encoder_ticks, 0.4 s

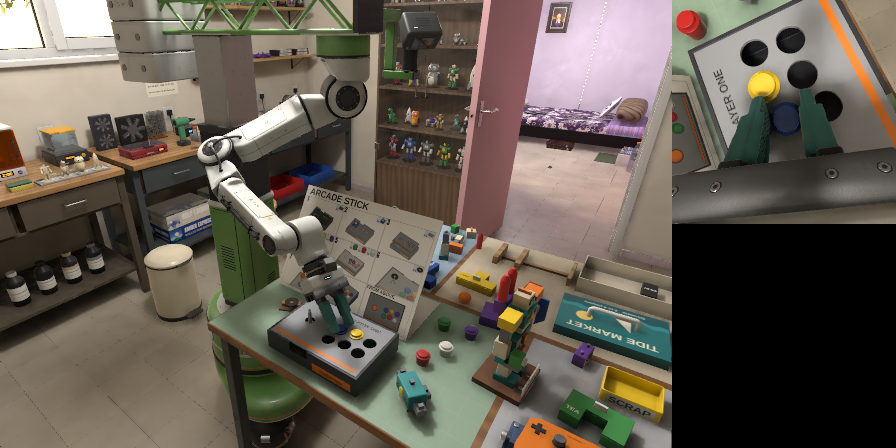R joints 138 70 -119 111 -126 34 8, 530 -366 74, 59 -24 -77, -38 -93 0, 30. Torso joints 514. Base. Camera 903 -1016 686, -46 78 -43, 86 50 -1
3624,2840,698,3312,614,2432,2139,30,514,0,0,2048

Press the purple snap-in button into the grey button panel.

3577,2900,706,3314,708,2408,2086,39,514,0,0,2048
